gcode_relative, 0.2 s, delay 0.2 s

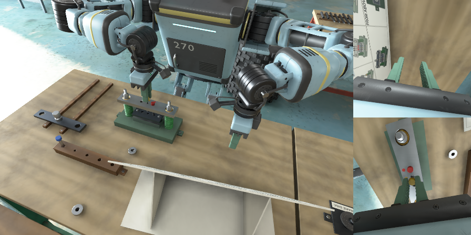R 429 -80 146, -1 -1 -100, 100 0 -1, 14. L 494 250 133, 0 0 -100, -100 0 0, 38. Base. Camera 931 205 617, -67 -22 -71, -35 94 4

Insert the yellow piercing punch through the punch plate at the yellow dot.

T1 G91 G1 X0.0 Y0.0 Z-5.2 A0.1 B0.2 C0.0 S7.5
